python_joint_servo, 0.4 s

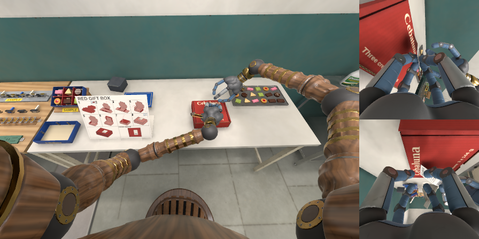R joints 41 82 -105 67 126 -64 -130, 799 -201 1003, -6 58 -81, -78 48 40, 40, tips 0 -30 179, 30 0 179, 0 30 178, -30 0 179. L joints 19 27 -83 104 -30 -70 -72, 702 -165 995, 90 -18 -39, 41 65 64, 1, tips 0 11 177, 12 0 178, 0 -9 177, -12 1 177. Torso joints 452. Base. Head 5 55. Camera 110 3 1685, 57 5 -82, 9 -100 0
right.servo_j([0.723, 1.433, -1.833, 1.164, 2.195, -1.117, -2.271])
right.gripper.move(0.040)
right.move_thumb(0.000, -0.030, 0.179)
right.move_index(0.030, 0.000, 0.179)
right.move_middle(0.000, 0.030, 0.178)
right.move_ring(-0.030, 0.000, 0.179)
left.servo_j([0.324, 0.480, -1.444, 1.807, -0.520, -1.220, -1.251])
left.gripper.move(0.001)
left.move_thumb(0.000, 0.011, 0.177)
left.move_index(0.012, 0.000, 0.178)
left.move_middle(0.000, -0.009, 0.177)
left.move_ring(-0.012, 0.001, 0.177)
torso.move(0.452)
base.move(0.000, 0.000, 0.000)
head.move(0.086, 0.961)

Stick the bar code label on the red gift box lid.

right.servo_j([0.723, 1.433, -1.833, 1.166, 2.194, -1.116, -2.270])
right.move_thumb(0.000, -0.029, 0.178)
right.move_index(0.030, 0.000, 0.178)
right.move_ring(-0.030, 0.000, 0.178)
left.servo_j([0.294, 0.477, -1.426, 1.790, -0.532, -1.231, -1.222])
left.gripper.move(0.000)
left.move_thumb(0.000, 0.008, 0.175)
left.move_index(0.003, 0.000, 0.173)
left.move_middle(0.000, -0.002, 0.173)
left.move_ring(-0.006, 0.000, 0.174)
head.move(0.085, 0.961)
